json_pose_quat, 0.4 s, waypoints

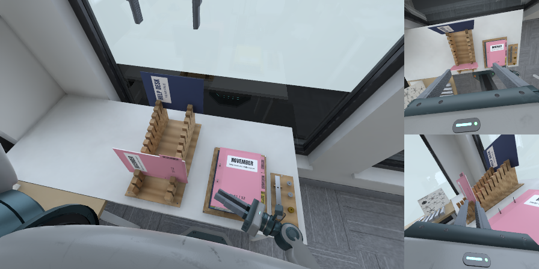R 322 -12 153, 36 93 -6, 75 -33 -57, 20. L 538 182 656, 0 0 -100, 0 -100 0, 128. Base. Head 12 54. Camera 125 15 819, 57 12 -81, 20 -98 0
{"right": {"position": [0.322, -0.012, 0.153], "rotation": [0.540, -0.695, -0.210, -0.425], "gripper": 0.020}, "left": {"position": [0.538, 0.182, 0.656], "rotation": [0.000, -1.000, -0.001, 0.001], "gripper": 0.128}, "base": [0.000, 0.000, 0.000], "head": [0.202, 0.951]}

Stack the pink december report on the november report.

{"right": {"position": [0.354, 0.030, 0.160], "rotation": [0.477, -0.665, -0.410, -0.402]}}
